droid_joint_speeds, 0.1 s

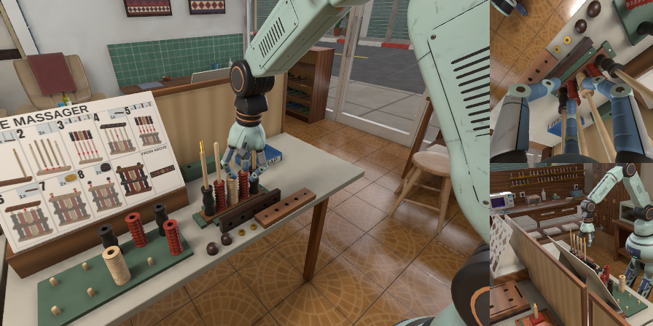R joints 1 18 104 4 44 -20, 483 0 986, 9 4 -99, 95 28 10, 38, tips 0 -28 146, 24 14 145, -23 13 145. Torso joints 268. Base. Camera 31 322 1360, 69 -50 -53, -59 -80 -2

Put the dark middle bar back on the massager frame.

[-0.07, 0.54, -0.19, -0.20, -0.03, 1.05, 0.76, 0.000, 0.000, 0.000, 0.000, 0.000, 0.000, 0.000, 0.000, 0.000, 0.000, 0.000, 0.000, 0.00]
